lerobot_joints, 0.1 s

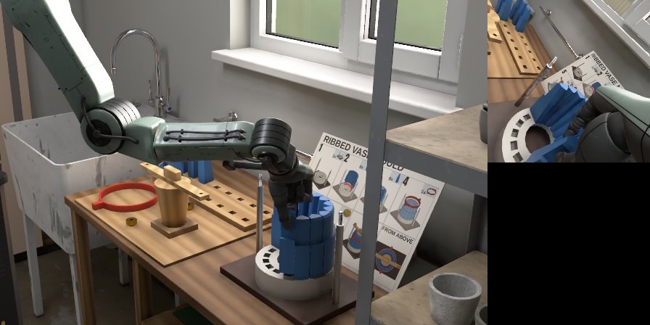R joints 73 25 73 41 -91 -88, 374 -488 212, 10 -7 -99, 95 29 7, 10, tips 20 36 148, 21 75 150, 8 54 75, -13 51 67. Torso joints 831. Camera -701 -1155 814, 75 56 -35, 59 -80 0
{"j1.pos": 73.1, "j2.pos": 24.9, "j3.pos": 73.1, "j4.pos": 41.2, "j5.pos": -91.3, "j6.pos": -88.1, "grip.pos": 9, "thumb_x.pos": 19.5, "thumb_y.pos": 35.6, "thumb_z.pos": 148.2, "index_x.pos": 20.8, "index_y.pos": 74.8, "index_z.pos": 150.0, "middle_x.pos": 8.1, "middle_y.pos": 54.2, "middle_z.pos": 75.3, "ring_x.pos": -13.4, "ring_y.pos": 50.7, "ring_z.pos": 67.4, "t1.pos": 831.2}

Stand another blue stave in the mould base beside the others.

{"j1.pos": 73.1, "j2.pos": 24.9, "j3.pos": 72.5, "j4.pos": 41.2, "j5.pos": -90.9, "j6.pos": -88.5, "grip.pos": 0, "thumb_x.pos": 22.5, "thumb_y.pos": 54.6, "thumb_z.pos": 142.1, "index_x.pos": 23.9, "index_y.pos": 56.0, "index_z.pos": 143.5, "middle_x.pos": 8.0, "middle_y.pos": 53.7, "middle_z.pos": 76.1, "ring_x.pos": -13.4, "ring_y.pos": 51.7, "ring_z.pos": 67.4, "t1.pos": 831.3}
